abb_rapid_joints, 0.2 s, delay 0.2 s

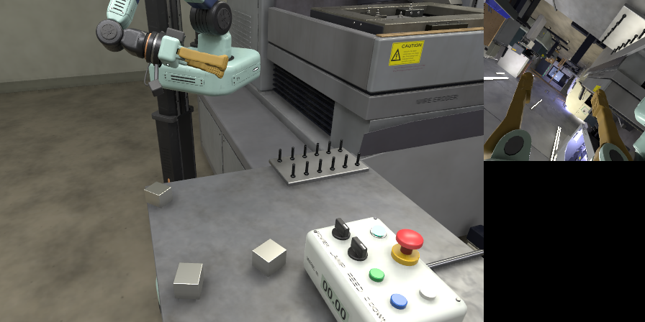R joints 98 41 103 52 95 5, 209 -208 329, 85 44 -28, -52 76 -38, 100. Torso joints 784. Camera 602 -849 520, -41 77 -49, 88 47 -1
MoveAbsJ [97.8,41.4,102.8,52.1,95.5,5.3], vmax, fine, tool0;
g_MoveTo 100.0;
Set_torso [783.9];

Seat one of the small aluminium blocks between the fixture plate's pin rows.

MoveAbsJ [97.1,41.9,101.7,51.0,94.1,5.0], vmax, fine, tool0;
g_MoveTo 70.0;
